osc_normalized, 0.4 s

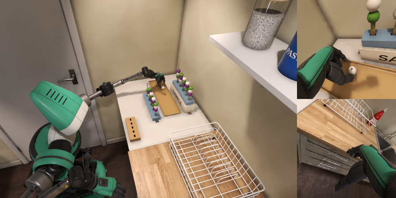R 400 -356 93, 0 0 -100, 100 0 0, 96, tips 15 -12 123, 21 106 124, 4 106 125, -13 107 122, -28 104 102. L 769 514 23, 34 -13 -93, -63 -76 -13, 26, tips 15 -18 125, 15 -76 125, 6 -43 74, -10 -40 66, -21 -39 59. Base. Camera 541 -723 988, 7 74 -67, 100 -9 0

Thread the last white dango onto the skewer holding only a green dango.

[0.000, 0.000, 0.000, 0.000, 0.000, 0.000, -1.00, 0.000, 0.000, 0.000, 0.000, 0.000, 0.000, 0.000, 0.000, 0.000, 0.000, 0.000, 0.000, 0.000, 0.000, 0.000, 0.024, -0.019, -0.168, 0.000, 0.000, 0.000, 0.63, 0.001, -0.033, 0.000, 0.001, 0.027, 0.000, 0.000, 0.000, 0.000, 0.000, 0.000, 0.000, 0.000, 0.000, 0.000, 0.000, 0.000, 0.000]
